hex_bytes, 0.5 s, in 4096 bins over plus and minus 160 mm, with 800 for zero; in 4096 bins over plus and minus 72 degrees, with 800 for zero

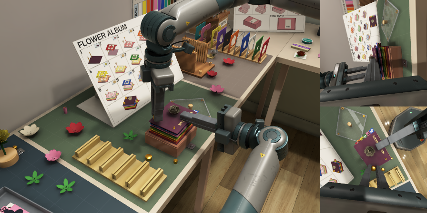R 4 517 663, 0 100 0, 27 0 -96, 19. L 88 533 677, -78 16 60, 13 99 -9, 0. Base. Camera 631, 1 59 81, 100 -2 0

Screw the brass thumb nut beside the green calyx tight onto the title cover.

80B7EC8227FF801776E34800800800800800800FFF800800800
